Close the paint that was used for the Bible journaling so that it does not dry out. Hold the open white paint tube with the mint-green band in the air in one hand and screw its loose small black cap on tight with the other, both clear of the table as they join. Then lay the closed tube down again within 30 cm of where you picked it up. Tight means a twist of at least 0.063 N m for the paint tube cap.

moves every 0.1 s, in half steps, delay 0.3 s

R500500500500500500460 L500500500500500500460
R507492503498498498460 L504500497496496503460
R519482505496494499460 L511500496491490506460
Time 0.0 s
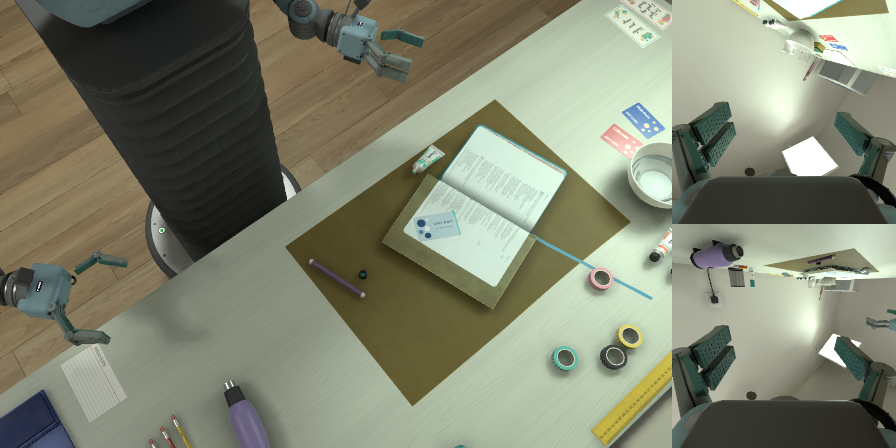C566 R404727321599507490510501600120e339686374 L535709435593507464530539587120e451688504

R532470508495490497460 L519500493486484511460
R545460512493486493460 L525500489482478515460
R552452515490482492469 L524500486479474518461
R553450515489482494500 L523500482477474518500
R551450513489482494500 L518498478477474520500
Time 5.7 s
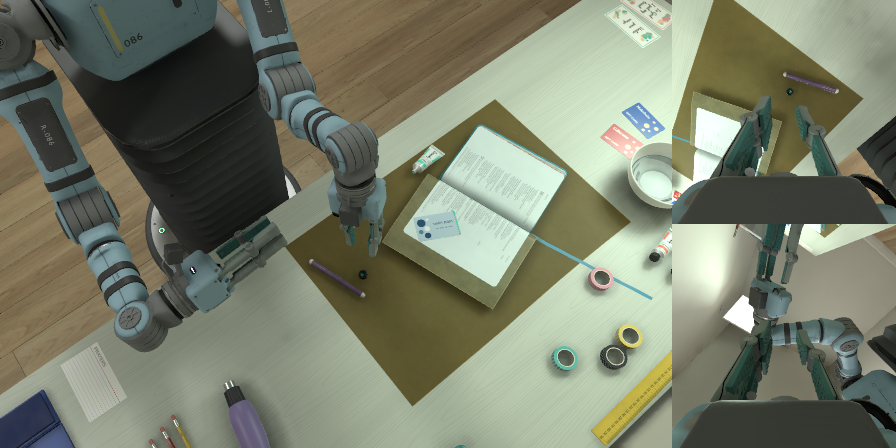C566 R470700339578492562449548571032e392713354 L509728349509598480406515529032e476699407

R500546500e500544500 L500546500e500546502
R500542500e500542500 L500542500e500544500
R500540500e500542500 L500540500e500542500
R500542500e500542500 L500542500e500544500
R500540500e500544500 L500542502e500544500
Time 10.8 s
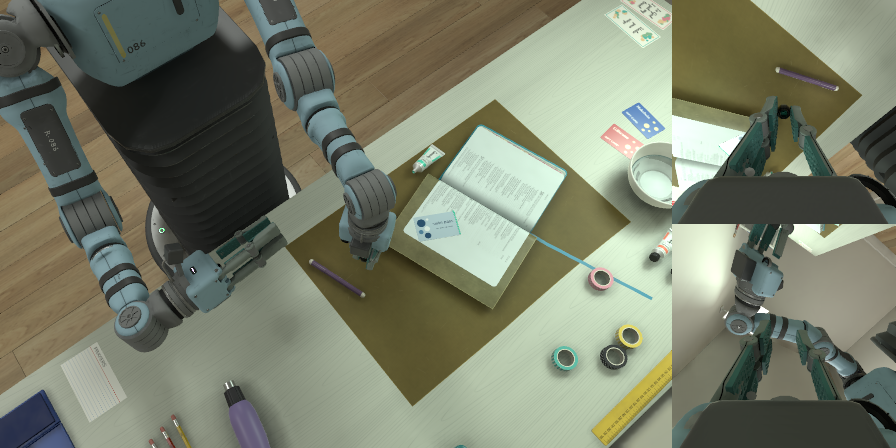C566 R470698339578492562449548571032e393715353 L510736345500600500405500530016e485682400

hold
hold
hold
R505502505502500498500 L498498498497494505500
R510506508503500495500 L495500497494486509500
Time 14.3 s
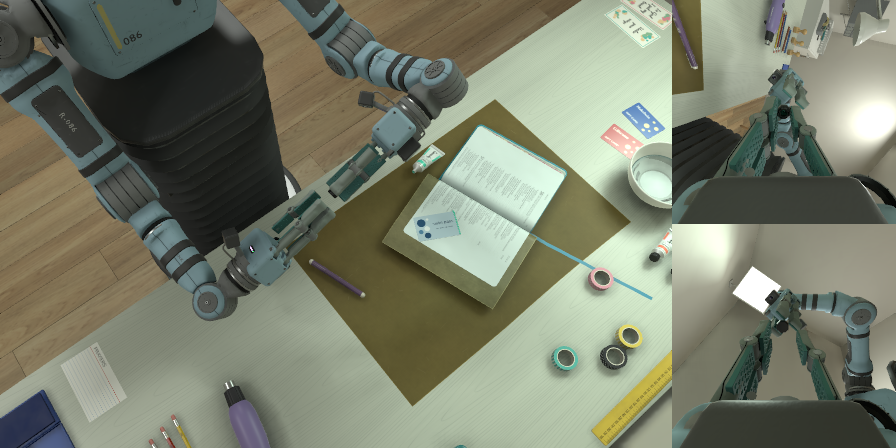C566 R489706354573465559458545579032e408710364 L499701363428537441490410457016e504705436

hold
R500498500
hold
hold
R507496505
R512494510
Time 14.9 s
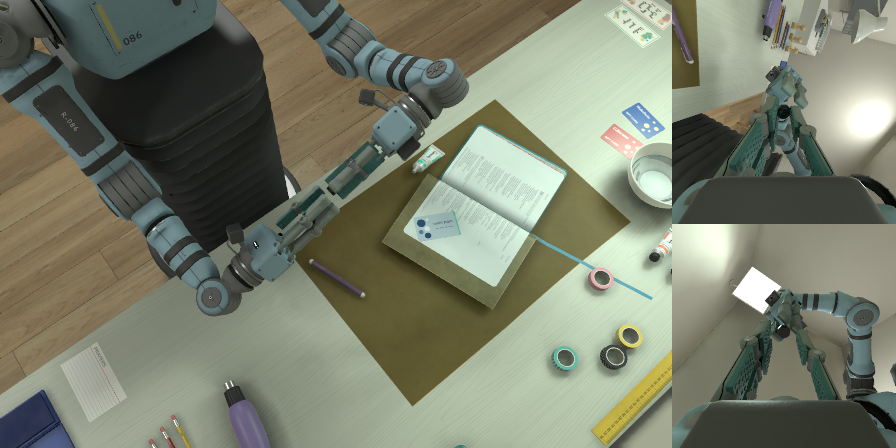C566 R490705355573465558458545579032e409711365 L499701363427535442491410457016e504705436

R512494510
R507496507
R505498503
hold
hold
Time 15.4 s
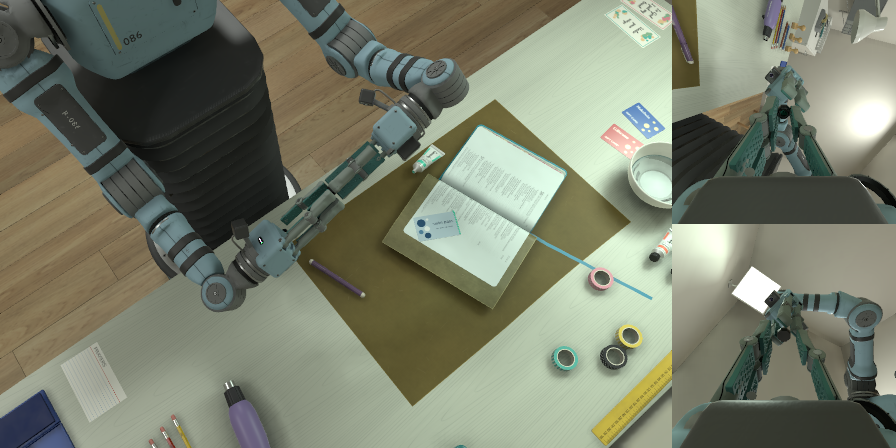C566 R492704357573465558458545579032e410710366 L499701363427535442491410457016e504705436

hold
R498500500500500500481
hold
hold
hold
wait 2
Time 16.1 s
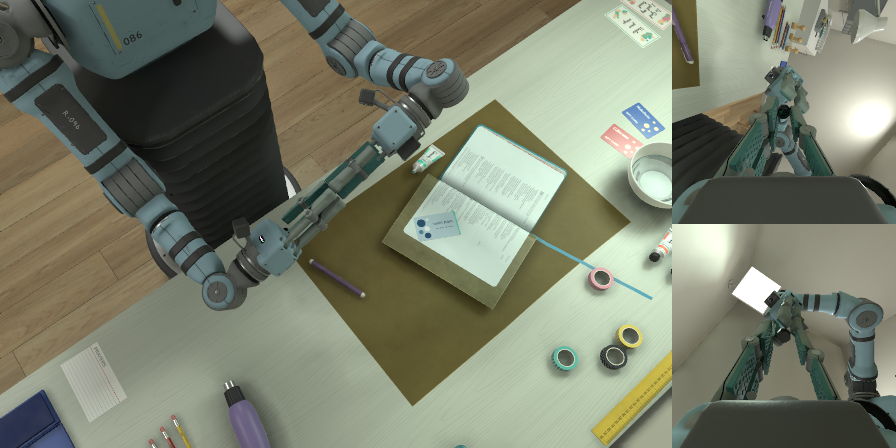C566 R492704357573465558458545579025e410711366 L499701363427535442491410457016e504705436

R500500500500500500496
hold
hold
L500500500500500500522
hold
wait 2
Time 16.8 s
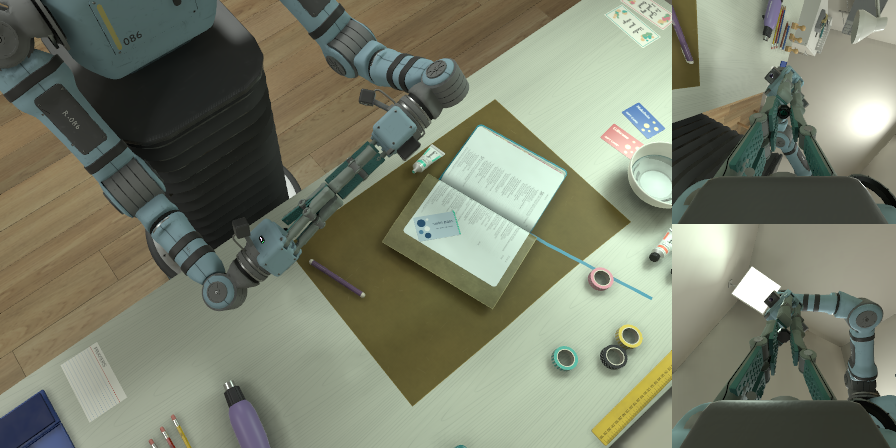C566 R492704357573465559458545579016e410710366 L499701363427535442491410457016e504705436

hold
hold
L508496509
L524492522502496500500
L536500532508488499500
L535518534516480497500
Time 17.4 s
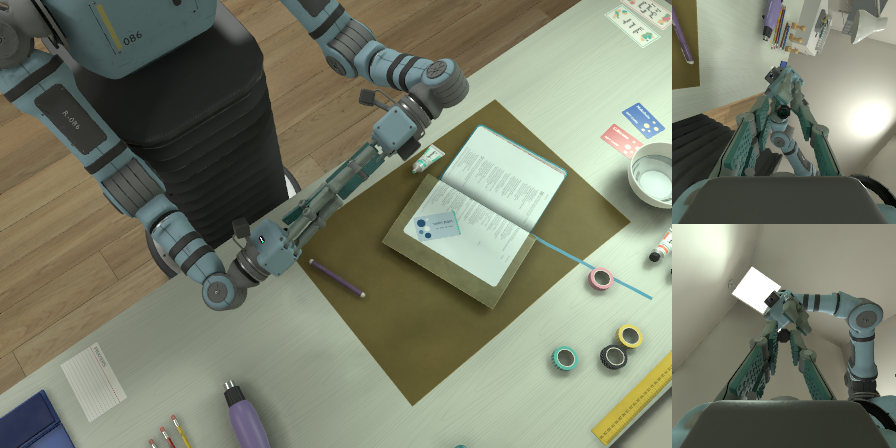C566 R492704357573465558458545579016e410710366 L499701363427535442491410457038e504705436

R500502500496500501500 L530532533522474496500
R499506496490502500500 L526538532521470494500
R498512490482502499500 L526538532521468494500
R498518486476502500500 L526536532521470494500
R499522484472502501500 L528538532524470496500
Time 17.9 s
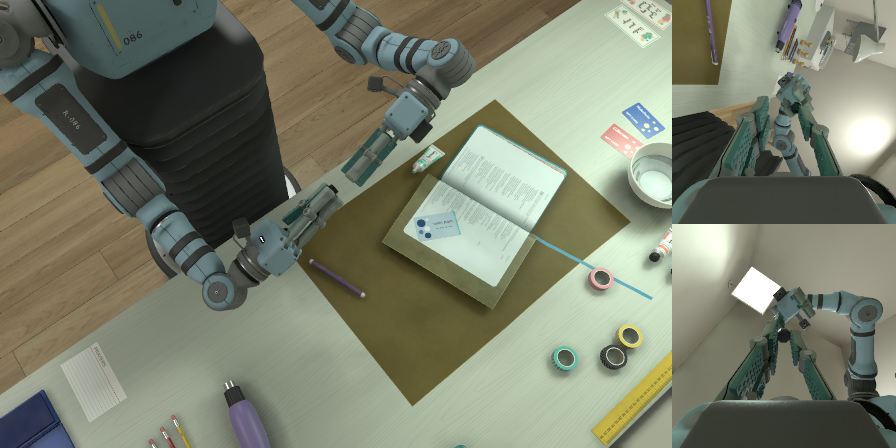C566 R492704357573466559458546579016e410710366 L507703370436543437495415447038e508706446

R499522484470502501500 L528538532524470496500
R499522484468502502500 L528538533524470496500
R499522484468502502500 L528538533523470494500
R499522484469502499500 L528538533523468494500
R499524482469502499500 L528538532523468494500
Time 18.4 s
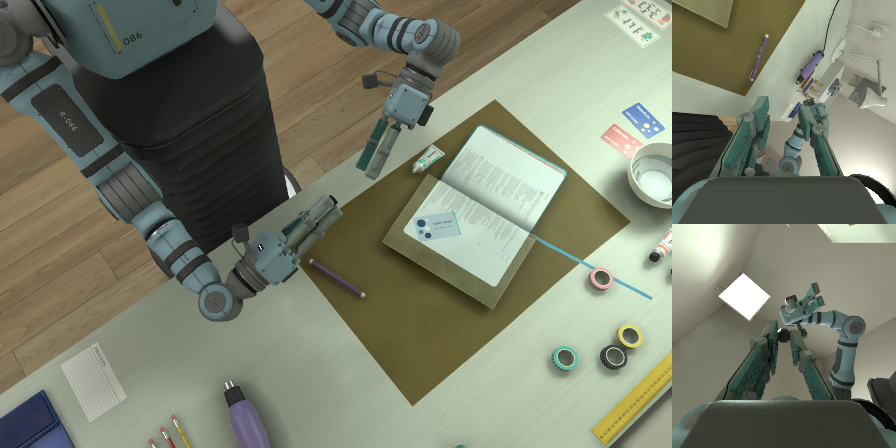C566 R492709354574478564460561568016e411706361 L514713378457559431509427432038e508709460

R499522482470502501500 L526536532524470496500
R499522482470502501500 L526536534524470496500
R499522484470502501500 L528536533521470494500
R499522484470502501500 L528538533523470494500
R499522484468502502500 L526538534523468494500
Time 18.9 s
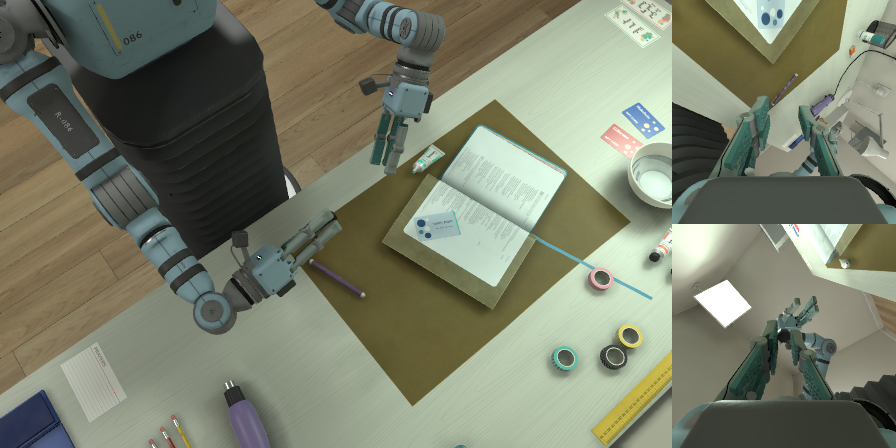C566 R492715350575496566461578549016e411702356 L521723387479574436526441423038e507710468

R501522482470502501500 L526536534523468494500
R501522482469502499500 L526536534524470496500
R499522482469502499500 L527538536524470496500
R499522482470502501500 L527538536525468493500
R499524482470502501500 L527536536525468493500
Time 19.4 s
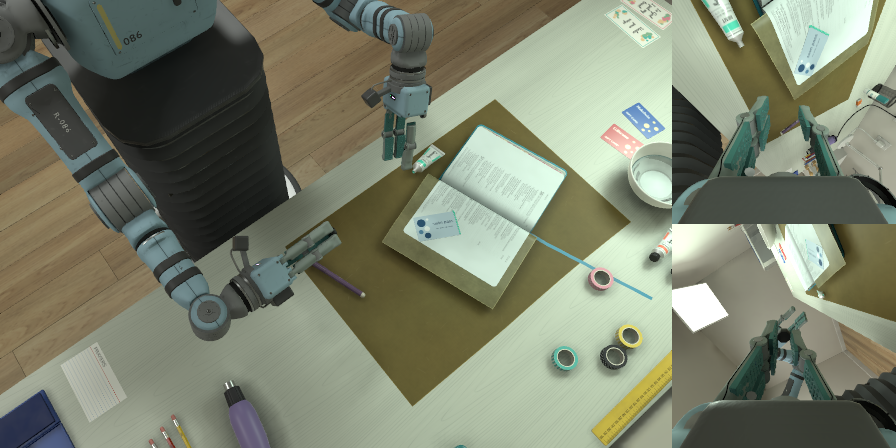C566 R492721345576515563460588527016e411701355 L529733395499586449545455423038e504712471

R499522484469502499500 L526536532523468494500
R499522484469502499500 L526536534523468494500
R499520484472502501500 L522532531522472496500
R499516486478502500500 L517526525520478496500
R499510492486502501500 L511518516513486496500
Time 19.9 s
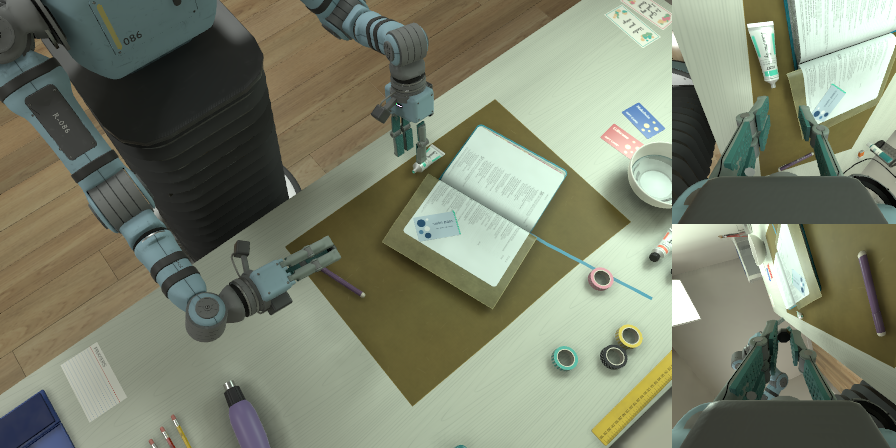C566 R491727341577531556461592503016e410702355 L536742404514594469564468431038e500716468

L505508507506494497500
L500502502502498500500
R500500500
R500500500
hold
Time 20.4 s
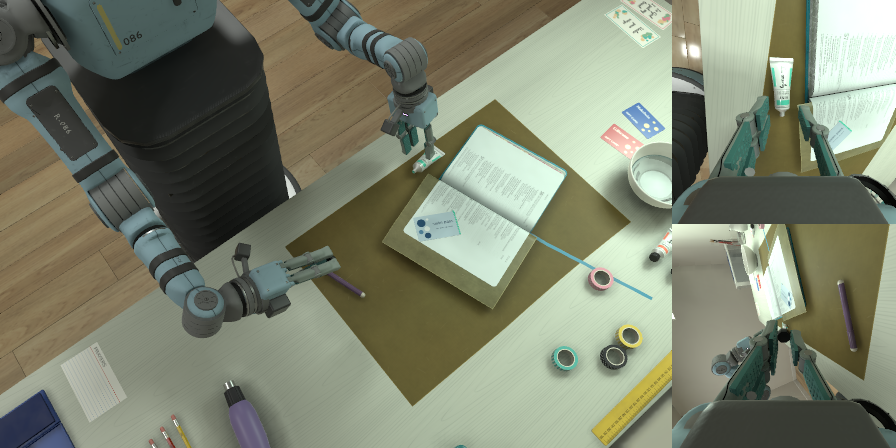C566 R491730338577540549460591488016e409704357 L540748410521597485575474439038e498718464

hold
L508514501508500511500
L518530499514500522500
L520540498514500524500
L518544499514500520500
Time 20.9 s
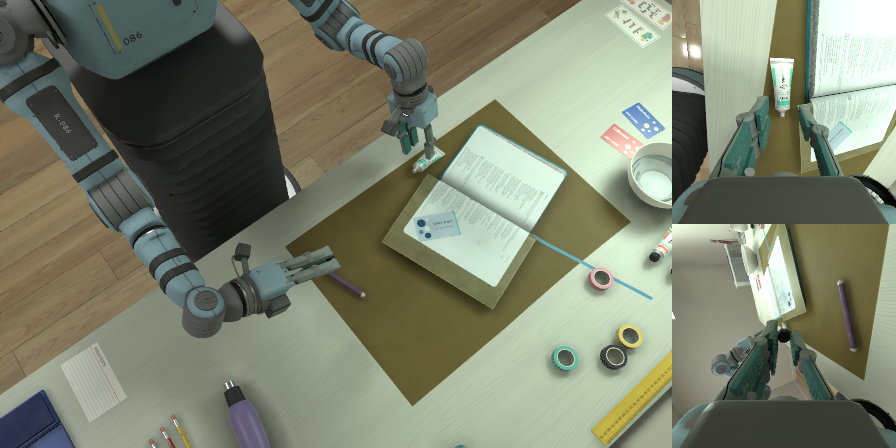C566 R491730338577540549460591488016e409704357 L540749410521597486575475439038e498718464

L510542498508500511500
L502540500
L500526500500500500500
hold
hold
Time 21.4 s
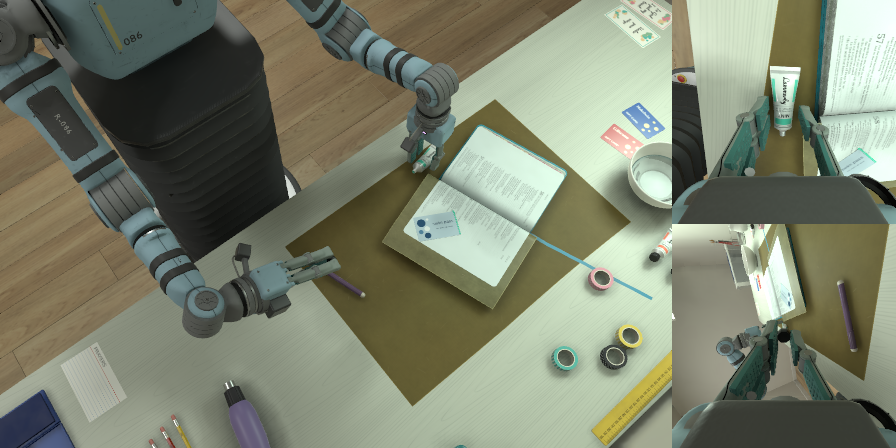C566 R491730338577540549460591488016e409704357 L544760409503600497578495437038e501714454

hold
L500500500500500498487
hold
hold
hold
hold
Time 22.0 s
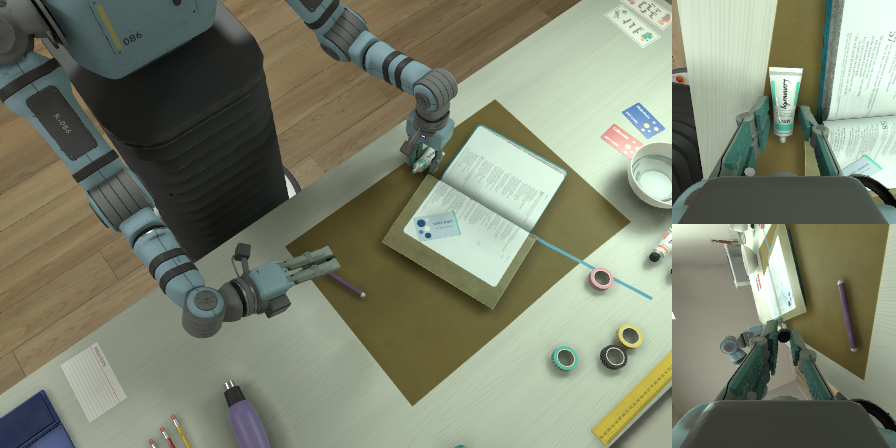C566 R491730338577540549460591488016e409704357 L544762409504600497577495437038e501715454

hold
L498476500497500496500
L496450499494500491500
L488430480490504490500
L476426456487508494500
L463432429486510499500
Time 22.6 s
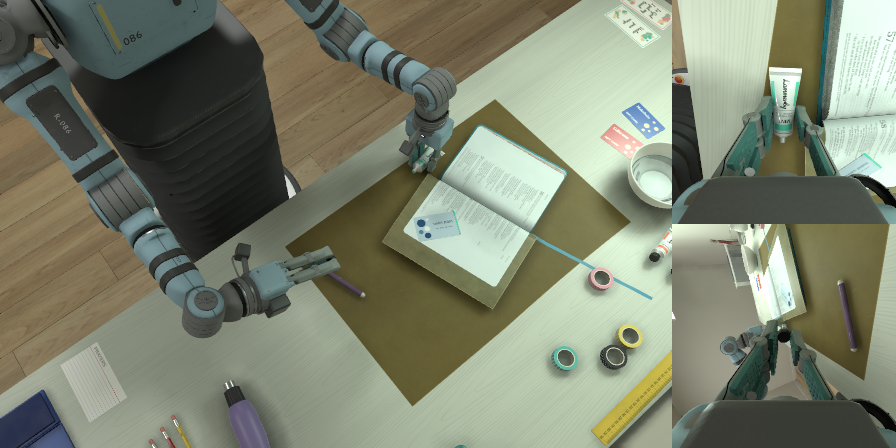C566 R491730338577540549460591488016e409704357 L544760409505600496577493437027e501715455

L456446414484512501500
L452456405484514503500
L452462403484516503500
L450470401484516503500
L450478403482516503500
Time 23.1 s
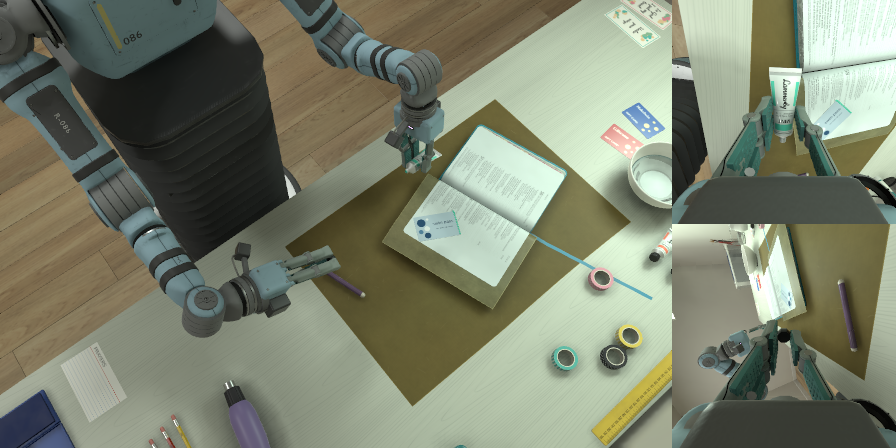C566 R491730338577540549460591488016e409704357 L537743397510598484573482434027e499715448

L448484402482516503500
L448490402482516503500
L450498401482514503500
R500500500498502498500 L450506403482514503500
R507506503491512496500 L456508416484512503500
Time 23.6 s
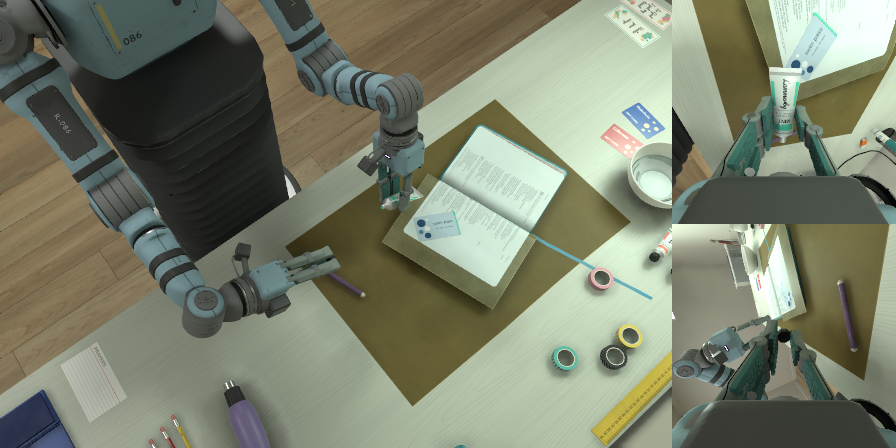C566 R491730338577540549460591488016e409704357 L524737372504595470563474427027e490712430

R509508506484522493500 L467508439486510502500
R507506507488518492500 L482504469
L494502491
hold
hold
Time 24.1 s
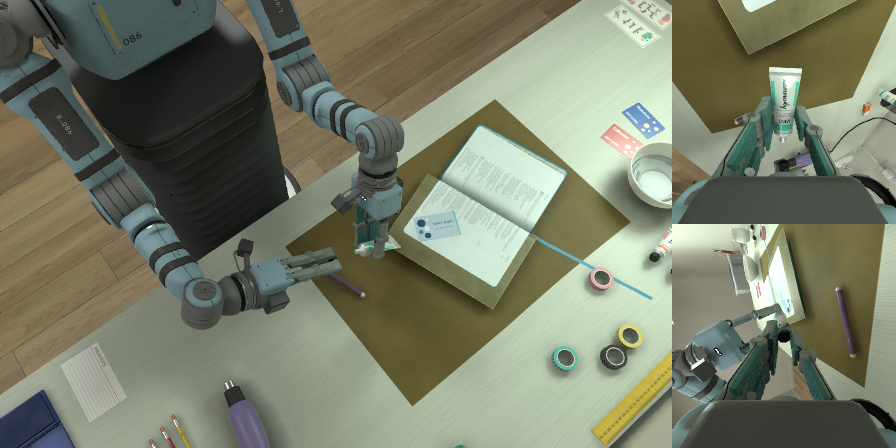C566 R492731338582541540461591486016e407709362 L513738349497591459556467424027e482708419

hold
hold
hold
hold
hold
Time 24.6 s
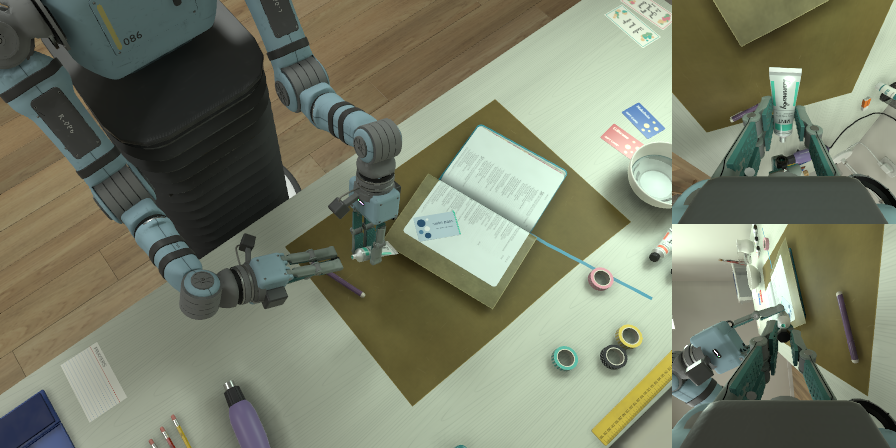C566 R493731339584540537463592485016e406712364 L512738348497590457555466424027e481708418

R505504505499510496500
R508506511498520490500
R511508514498524486500
R510508512499526486500
R510508512499526486500
R510508512500524488500
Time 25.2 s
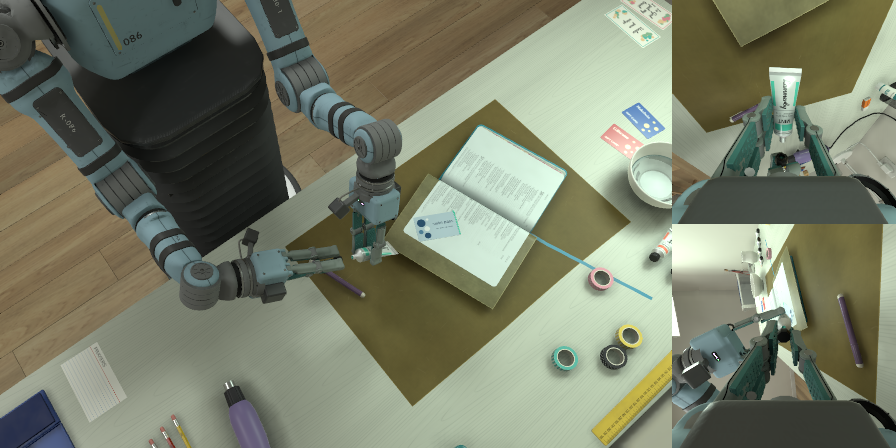C566 R494732340588537529465593487016e405715368 L512738348497590457555466424027e481708419

R510508510501514492500
R512506508499506496500
R511506506
R509504503
R506502499
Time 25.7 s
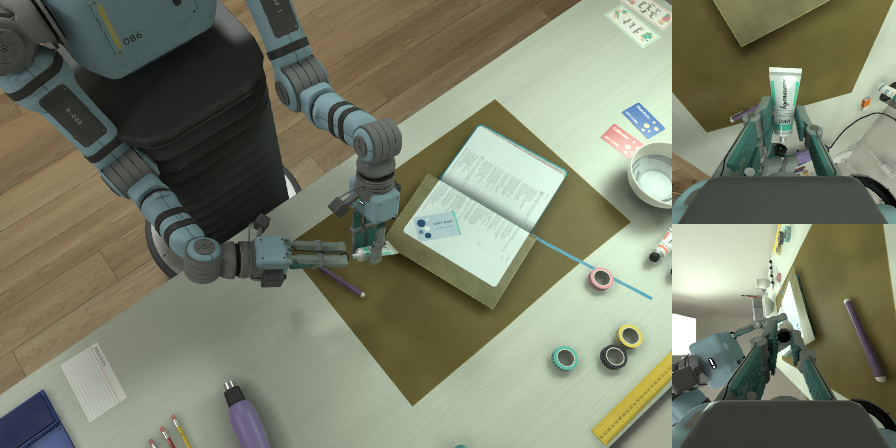C566 R497734343595528512473596493016e402721381 L512738348497590457555466424027e481708419

R504500499
hold
R502498500500498502500
R502498498503490506500
R503498495504482509500
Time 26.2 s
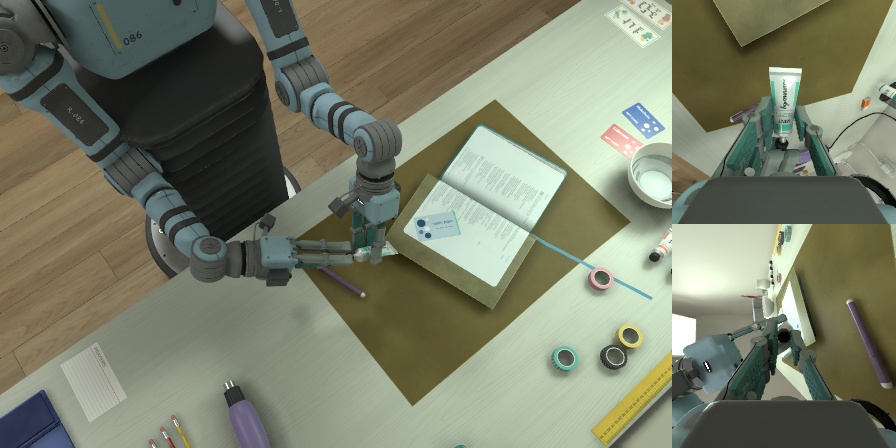C566 R499735343595528512473596493016e404721381 L512738348497590457555466424027e481708419

R503498495504478513500
R503498495505478515500
R501498496505478515500
R502498498504478513500
R504500499
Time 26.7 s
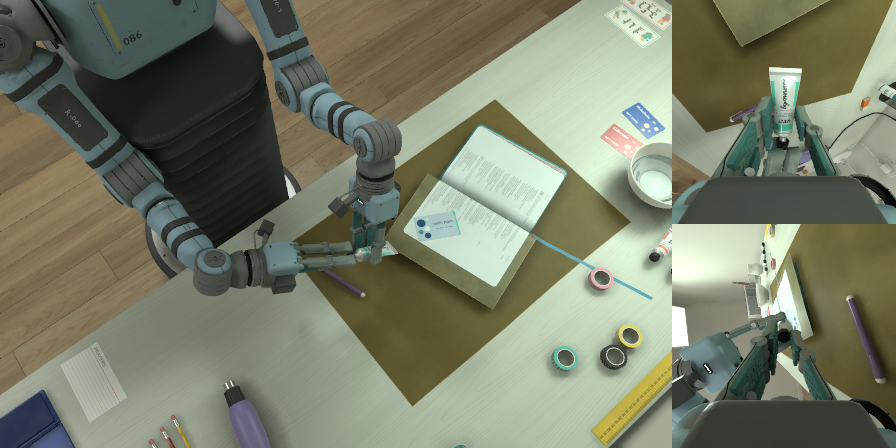C566 R499735342590534525467594491016e407717374 L512738348497590457555466424027e481708419

R507502503507498507500
R505502503538518518500
R502500502573536534500
R502500502595546542500
R500500500597546541500
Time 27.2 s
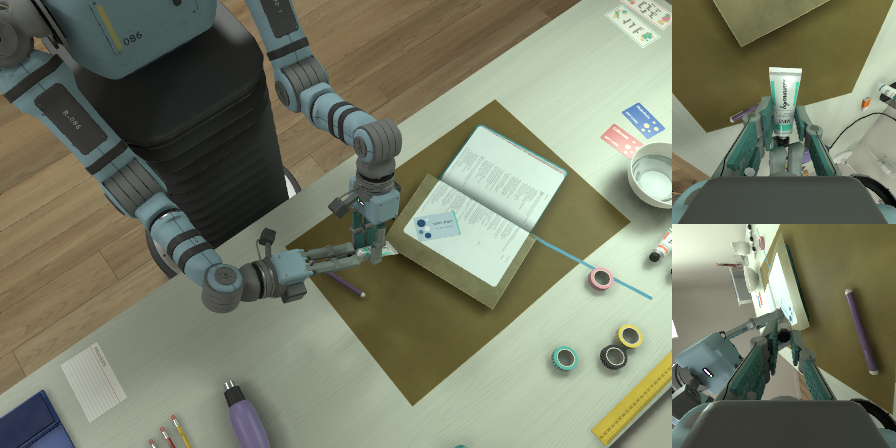C566 R500735342584540537459591494016e411709365 L512738348497590457555466424027e481708419

R500500500595546542500
R500500500599548543500
R502500502599548543500
R500500502595546544500
R500500502597546543500
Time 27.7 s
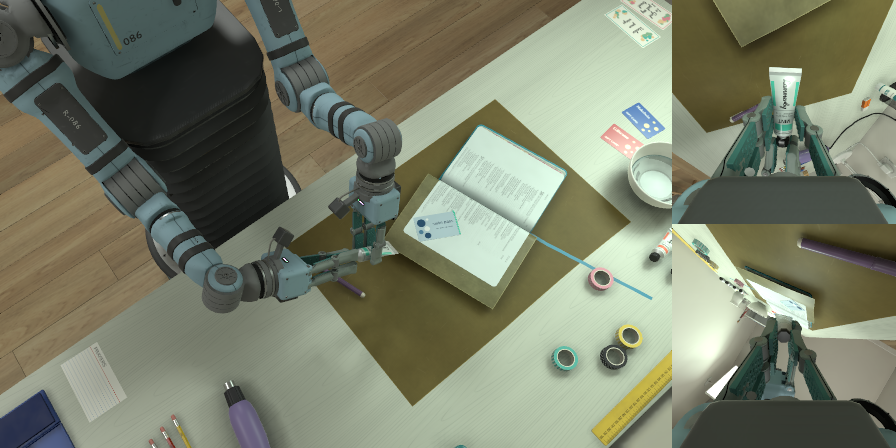C566 R500735342584540537447541574016e411709365 L512738348497590457555466424027e481708419

R500500500597546543500
R500500500597548543500
R500500500597548543500
R500500502597548543500
R500500502597546543500
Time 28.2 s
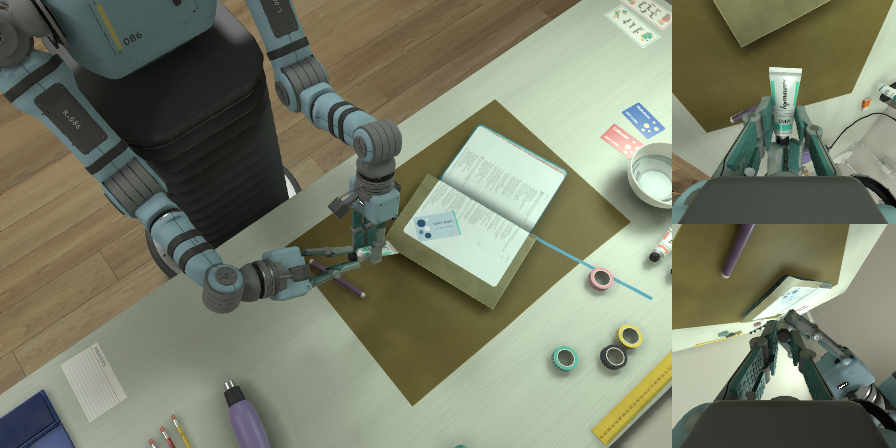C566 R500735342584540537486450586016e412709365 L512738348497590457555466424027e481708419

R500500502597546543500
R500500500599548543500
R500500500597548543500
R500500500597548543500
R500500502597546543500
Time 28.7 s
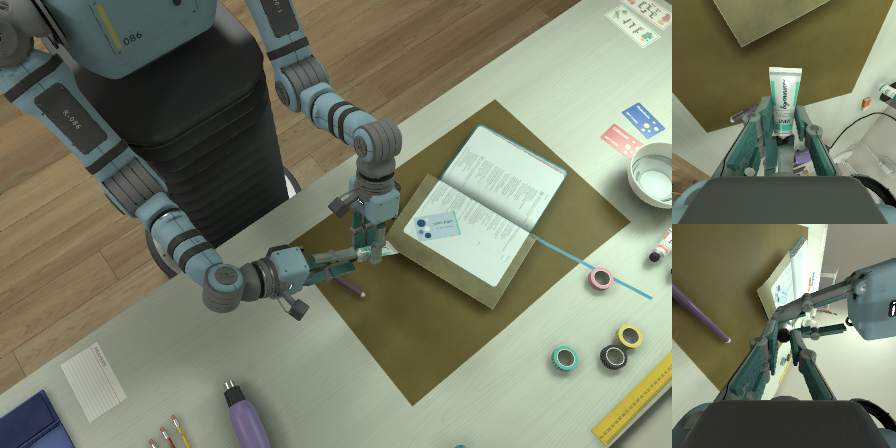C566 R500735342584540537538409513016e412709365 L512738348497590457555466424027e481708419

R500500502599546543500
R500500500597546541500
R500500500595546544500
R500500500597548543500
R500500502597546543500
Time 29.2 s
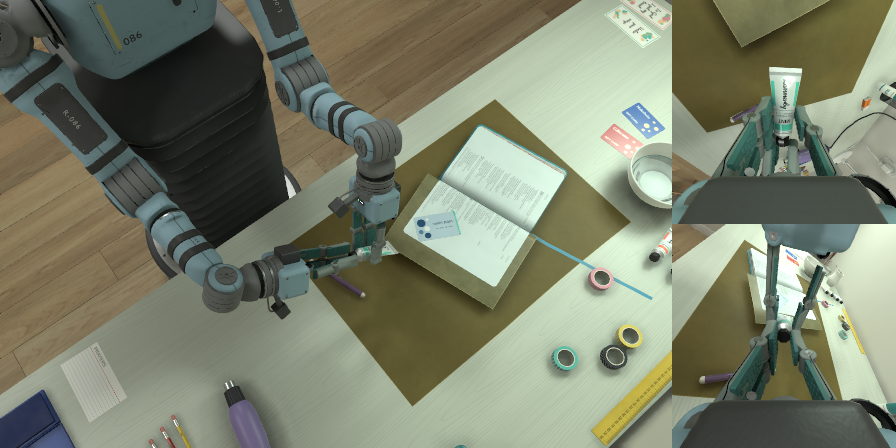C566 R500735342584540537553457427016e412709365 L512738348497590457555466424027e481708419

R500500502599548543500
R500500500597546543500
R500500500597546543500
R500500500593544540500
R500500500560530528500
